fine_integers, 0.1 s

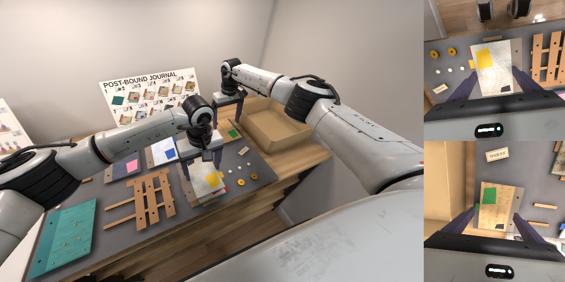R 636 -288 73, 0 0 -100, -5 100 0, 113. L 413 -93 76, 0 1 -100, -6 100 1, 102. Base. Camera 145 -28 527, 64 -24 -73, -35 -94 0
63571,-28832,7321,-791,31403,-16,11298,41289,-9259,7640,930,-31399,-88,10196,0,0,0

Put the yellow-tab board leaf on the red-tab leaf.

63578,-28806,7329,-792,31402,-12,11298,41076,-9861,7300,911,-31406,-2,9116,-8,1,-2
